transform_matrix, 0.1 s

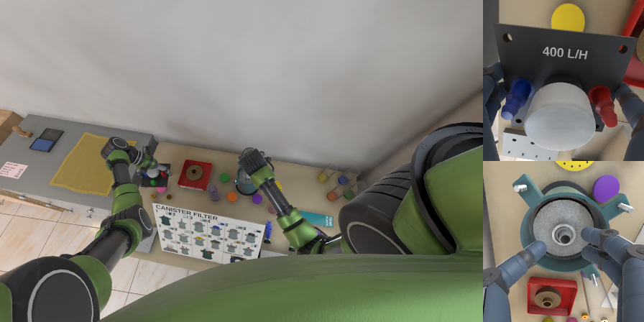R 443 -139 159, -1 1 -100, -98 18 1, 37, tips 0 -27 145, 12 27 147, -12 27 147. L 563 286 111, 0 0 -100, -26 -97 0, 113, tips 0 64 146, 12 -66 147, -12 -66 147. Base. Head -14 63. Camera 96 -15 984, 44 -11 -89, -25 -97 0
right matrix: -0.177 -0.984 -0.014 0.443 -0.984 0.177 0.005 -0.139 -0.003 0.015 -1.000 0.159; gripper: 0.037; thumb: 0.000 -0.027 0.145; index: 0.012 0.027 0.147; middle: -0.012 0.027 0.147
left matrix: 0.965 -0.261 -0.001 0.563 -0.261 -0.965 0.003 0.286 -0.001 -0.002 -1.000 0.111; gripper: 0.113; thumb: 0.000 0.064 0.146; index: 0.012 -0.066 0.147; middle: -0.012 -0.066 0.147
base: 0.000 0.000 0.000
head: -0.250 1.097

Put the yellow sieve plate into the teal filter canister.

right matrix: -0.246 -0.969 -0.014 0.428 -0.969 0.246 0.005 -0.170 -0.002 0.015 -1.000 0.178; gripper: 0.039; thumb: 0.000 -0.028 0.145
left matrix: 0.965 -0.261 -0.001 0.563 -0.261 -0.965 0.003 0.286 -0.002 -0.003 -1.000 0.112; gripper: 0.098; thumb: 0.000 0.018 0.145; index: 0.012 -0.031 0.149; middle: -0.012 -0.031 0.149
head: -0.249 1.097
